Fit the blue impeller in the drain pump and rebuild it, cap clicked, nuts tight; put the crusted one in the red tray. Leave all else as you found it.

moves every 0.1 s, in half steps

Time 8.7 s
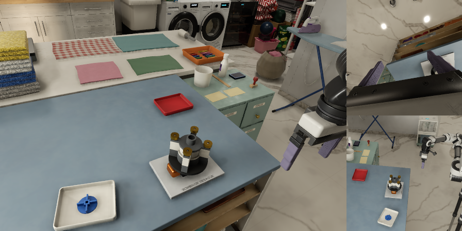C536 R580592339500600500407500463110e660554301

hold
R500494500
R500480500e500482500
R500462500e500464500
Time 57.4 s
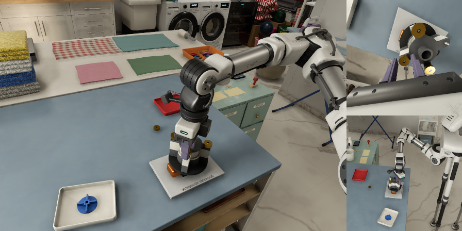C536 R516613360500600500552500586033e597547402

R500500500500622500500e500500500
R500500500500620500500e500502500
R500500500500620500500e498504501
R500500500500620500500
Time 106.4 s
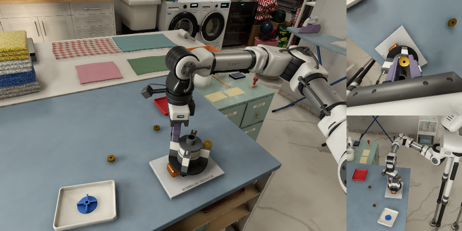C536 R507612376500600500480500598023e593562405

R500500500498380501500
R500502500498380501500
R500502500498380501500
R500502500498380501500
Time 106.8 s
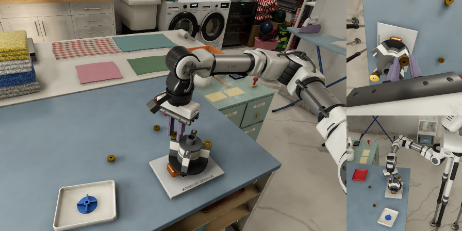C536 R507612376500600500413499550023e592566406

R500502500500380500500
R500500500500380500500e502494499
R500500500499380498500
R500502500499380498500
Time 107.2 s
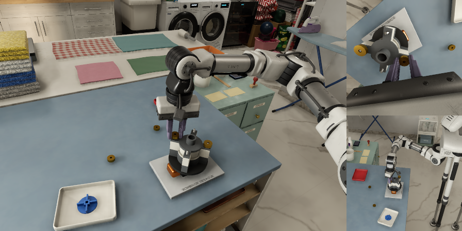C536 R507612376500600500405500468023e592566406

R500502500498380501500
R500502500498378501500e498510501
R500502500500378500500e501480498
R500502500500380500500
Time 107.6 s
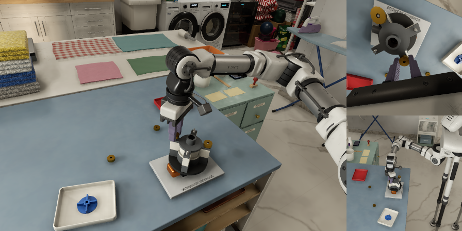C536 R507612376500600500461500408023e592567406

R500502500500388500510
R500502500499426498500
hold
hold
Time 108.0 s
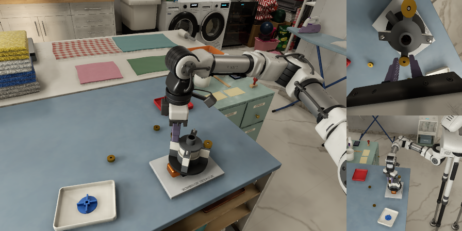C536 R507612376500600500503500400032e592567406

R500500500500500500500
hold
R500500500500508500500
R500500500500550500500
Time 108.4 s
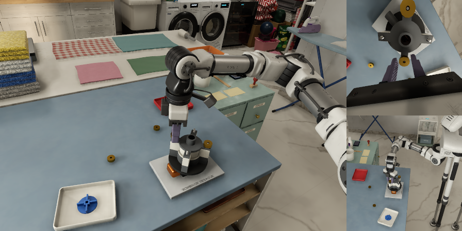C536 R507612376500600500499500400033e592567406

R500500500500594500500
R500500500500618500500
R500500500500622500500
R498500501500624500500
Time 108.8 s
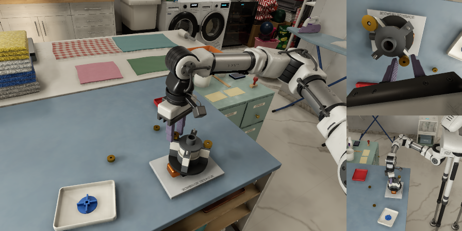C536 R507612376500600500426500432033e593564405

R500500500500624500500
R501500502502624499500
R501498502502624499500
R500498500500624500500
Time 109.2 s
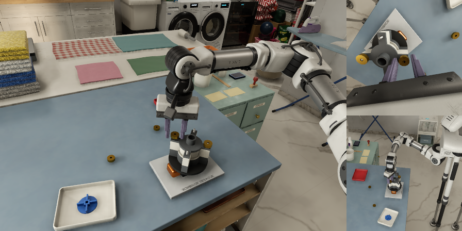C536 R507612376500600500401500513033e593558404

R500500500500624500500
R500500500500624500500
R500500500500624500500
R500500500500624500500
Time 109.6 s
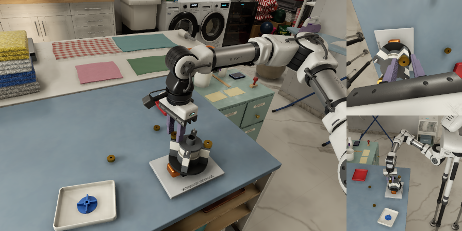C536 R507612376500600500446500584033e594552403

R500500500500624500500
R500500500502624499500e500478494
R500500500502624499500e500498500
R500500500500624500500
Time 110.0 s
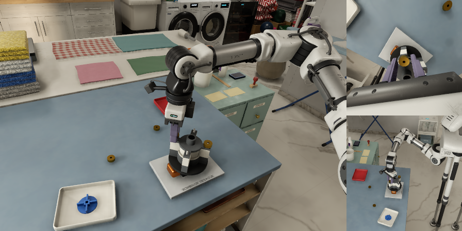C536 R507612376500600500530500595033e594547402

R500500500500616500467e501510504
R500498500500576500500
R499500498500532500500
R500500500
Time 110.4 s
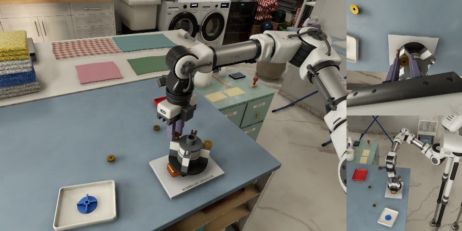C536 R507612376500600500569500572023e594548402

hold
hold
R500500500500454500500
R500500500500408500500
R500500500500384500500e499538511
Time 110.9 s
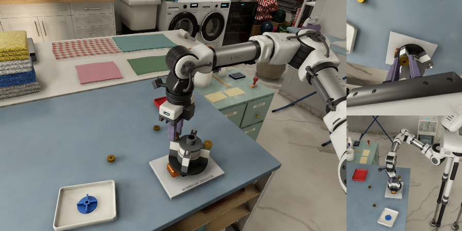C536 R507612376500600500544500590023e594550403

R500498500500384500500
R500498500500384500500
R500498500500384500500
R500498500498384501500
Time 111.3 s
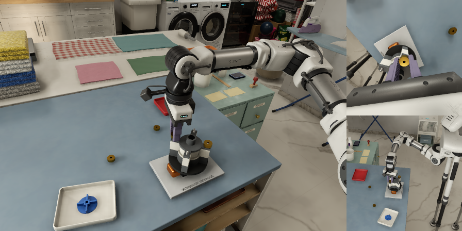C536 R507612376500600500465500594023e593557404

R500498500498384501500
R500498500498384501500
R500496500498384501500
R500496500498384501500
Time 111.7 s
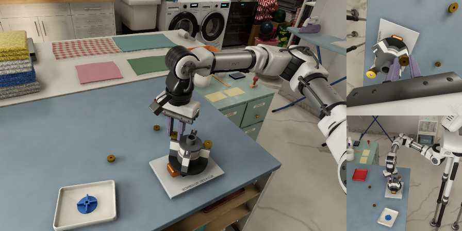C536 R507611376500600500408500538023e593562405

R500496500498384501500
R500496500500384500500e495528504
R500496500500384500500
R500494500498384501500e496514501
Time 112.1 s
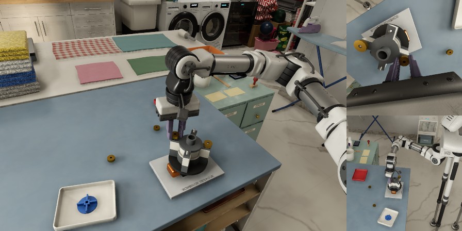C536 R507611376500600500405500468023e592567406

R500494500498384501500e501482498
R500494500498384501500
R500494500500392500500
R500496500500430500500
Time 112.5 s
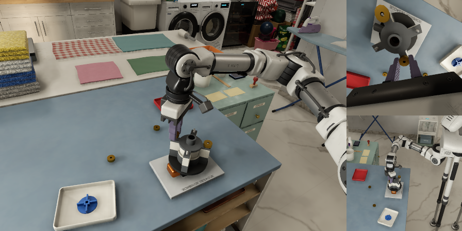C536 R507610376500600500466500406023e592566406

R500500500500470500500
hold
hold
R500486500
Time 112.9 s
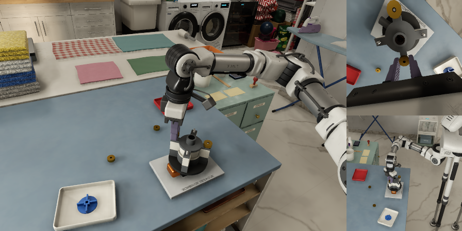C536 R507610376500600500479500402023e592567406

R504472505500508500500
R522466527500546500500
R546470554500586500500
R563480578500608500500
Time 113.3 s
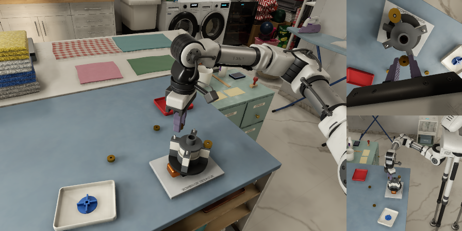C536 R512605381500600500451500413023e598563405

R572492588500612500500
R577502589499614498500
R577506589501614498500
R575512589502612499500
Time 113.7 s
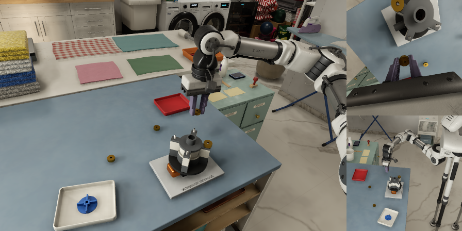C536 R526604399500600500403500475023e616560403

R575520589502612499500
R572534586500614500500
R568548581500614500500
R559568571502612499500
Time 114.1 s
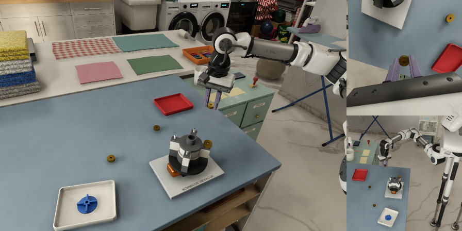C536 R541611417500600499415500552023e630561399

R550582561502612499500
R537598544502612499500
R528604532500612500500
R515598517500608500500
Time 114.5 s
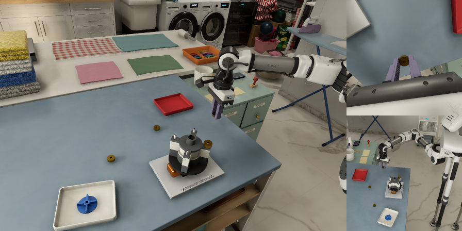C536 R549630427500600500477500597023e635567398

R508584508502598499500
R502560501502562499500
R500538500500526500513
R499518498
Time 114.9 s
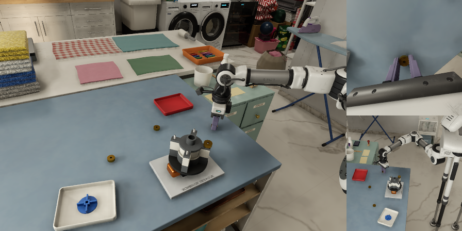C536 R550642428500600500523500597023e635572399

hold
hold
hold
hold
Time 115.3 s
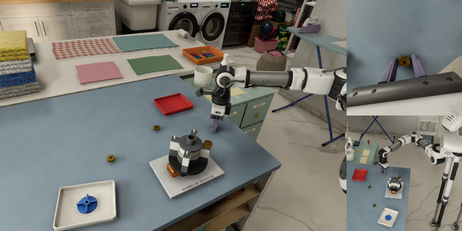C536 R550644428500600500524500597036e635573399

R500478500
R500456500500504500504
R499428496502526499500
R495410489500552500500
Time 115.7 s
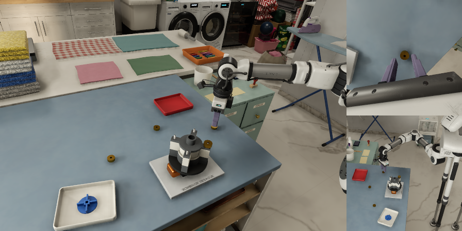C536 R550636428500600500530500595036e635569398

R491400475500568500500
R487404462500570500500
R483412447499570498500
R477422434499570498500
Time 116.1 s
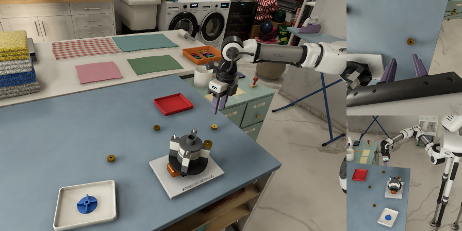C536 R547614419500600500575500566040e635556396

R472436421500572500500e489450491
R469452411500572500500
R469466403498572501500
R468476399498570501500e476480503
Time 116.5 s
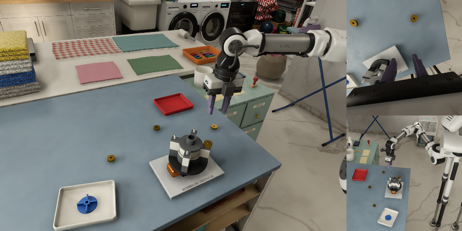C536 R542606403500600501596500527040e632546394

R465486398498570501500e470494511
R466494399498570501500e459508518
R466498401500572500500e454496515
R469500405500572500500e451506518
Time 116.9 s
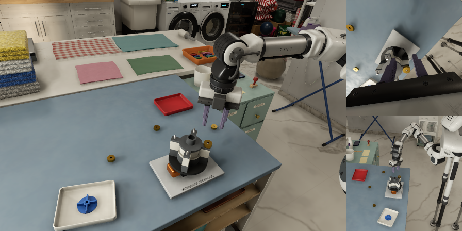C536 R535604380500600501596500472040e625545397

R474500420498572501500e455492510
R480500441498566501500e465480501
R489500470498544501500
hold
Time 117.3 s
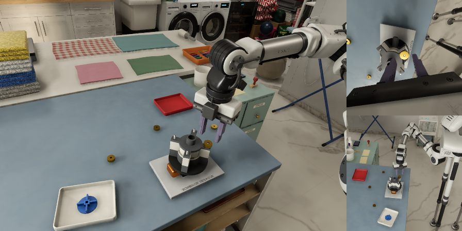C536 R531604369500600500579500438040e618542397

hold
hold
R501518502
R501536502
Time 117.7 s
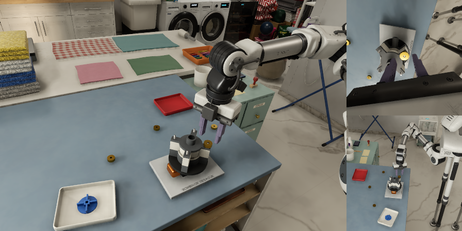C536 R532606369500600500579500438040e618542398

R500544500499498498500
R500538500
R499522498
hold
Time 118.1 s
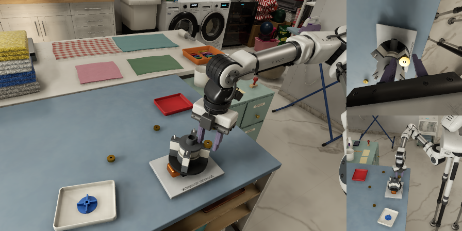C536 R531613369500600500579499439040e617545399

hold
R501500502500500500460
hold
hold
hold
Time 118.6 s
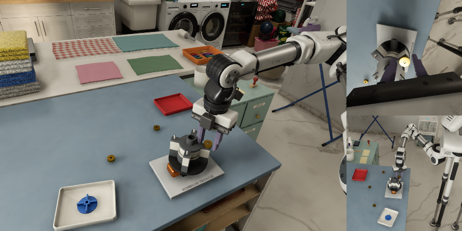C536 R531613370500600500579499439031e617545399

hold
hold
R500500500
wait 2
R500500500501454502500
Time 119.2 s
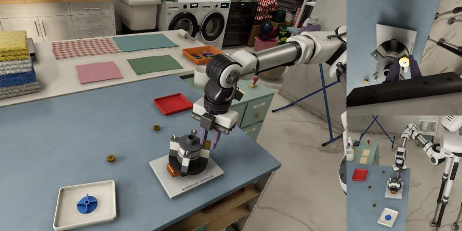C536 R532613370500600500580499440023e617545399

R500500500501408502500
R500500500501384502500e496550516
R499500498501380502500
R499500498501380502500
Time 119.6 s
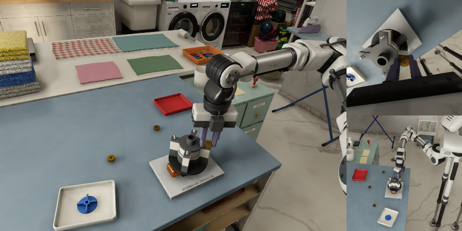C536 R531613370500600500599500517023e616553402

R501500498500380500500
R501500498500382500500
R502500499498382501500e496544509
R504500499498380501500
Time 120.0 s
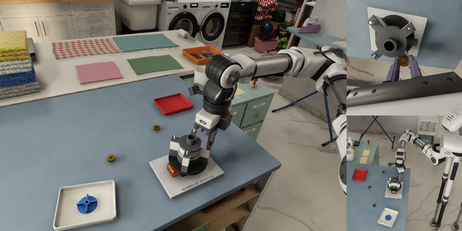C536 R531613370500600500554500584023e615560403

R504500499498380501500
R504500499498382501500
R504500499498382501500
R504500501500380500500e504508501
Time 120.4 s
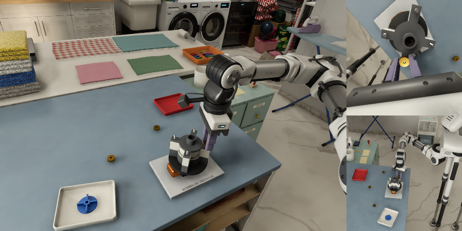C536 R531612369500600500473500596023e614567405

R504500501500380500500e504498499
R504500501500382500500
R503500503500382500500e500506500
R503500503500382500500e504494499
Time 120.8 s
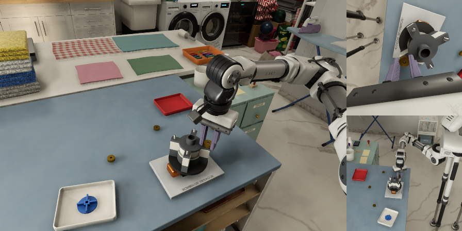C536 R531612369500600500411500545023e614568405

R503500503500382500500
R503500503500380500500e504496499
R501500504500380500500e504490499
R501500504500382500500
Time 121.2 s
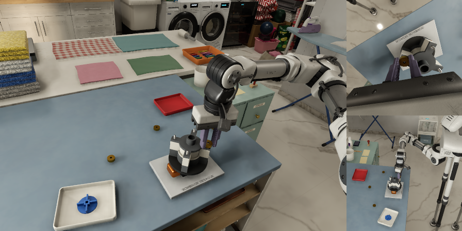C536 R532612369500600500407500463023e614567405

R501500504500382500500e501510502
R499500504500382500500e502492499
R499500504500382500500
R499500502499382502500
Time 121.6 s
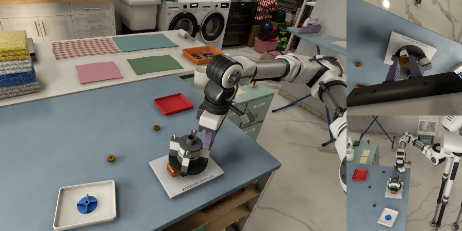C536 R532612369500600500464500407023e614567405

R499500502498388501510
R499500502498426501500
hold
R498500501501496502500
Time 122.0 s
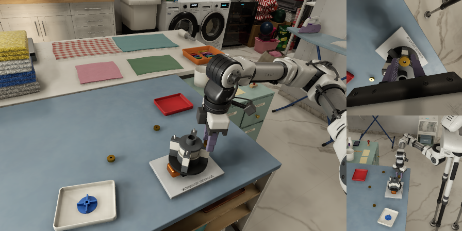C536 R532612370500600500507500400033e613571405

hold
hold
R500500500500508500500
R500500500500548500500
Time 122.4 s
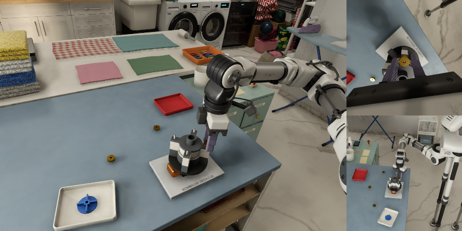C536 R532612369500600500502500400033e613571405

R500500500500590500500
R500500500500614500500
R500500500500620500500
R500500500499620498500
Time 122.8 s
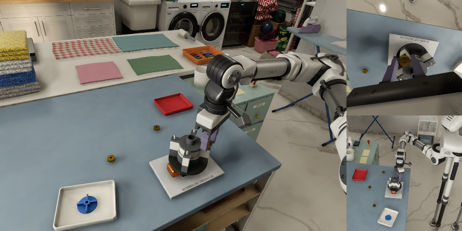C536 R532612369500600500438500421033e615566404

R500500500500620500500
R501500502500620500500
R500500500500620500500e510458491
R500498500500620500500
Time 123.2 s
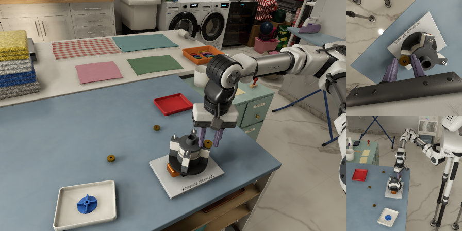C536 R532612369500600500400500504033e616558403

R500500500500620500500
R500500500500620500500
R500500500500620500500
R501498502500620500500e506472490
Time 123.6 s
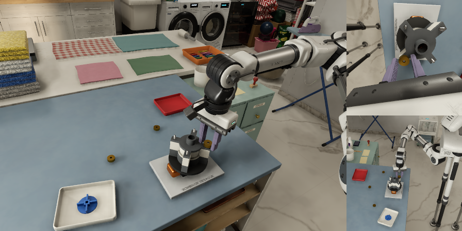C536 R531613369500600500437500578033e617549400

R500500500500620500500e503490497
R500500500500620500500e501492498
R500500500500620500500e502504501
R500500500500620500500
